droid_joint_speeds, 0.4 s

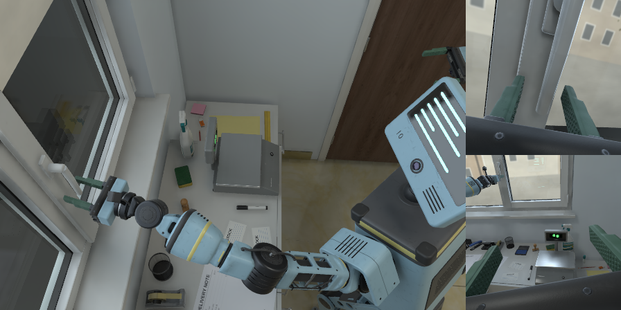R joints 59 73 34 116 -53 75 -8, 298 -350 1444, 59 81 -7, 80 -57 16, 110. L joints -18 130 26 43 -117 13 60, 635 746 1470, 83 54 9, 55 -84 1, 48. Torso joints 468. Camera 17 747 2316, 43 -36 -83, -65 -76 0

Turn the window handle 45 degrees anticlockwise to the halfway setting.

[0.00, 0.00, 0.00, 0.00, 0.00, 0.00, 0.00, 0.00, 0.00, 0.00, 0.00, 0.00, 0.00, 0.00, 0.00, 0.94, 0.000]
